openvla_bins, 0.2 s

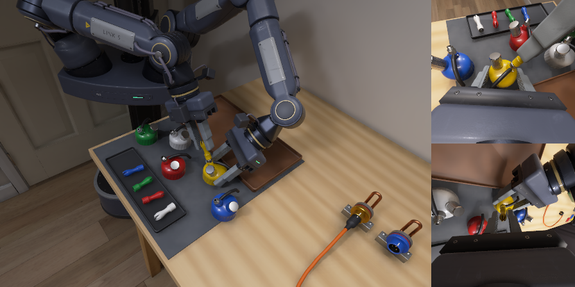R -28 2 653, 30 87 39, 77 2 -63, 22. L -1 68 678, -73 61 30, -30 -69 66, 59. Camera 545, 8 -71 -70

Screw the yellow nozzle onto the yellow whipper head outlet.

128 128 128 104 54 94 52 128 128 128 128 128 128 114
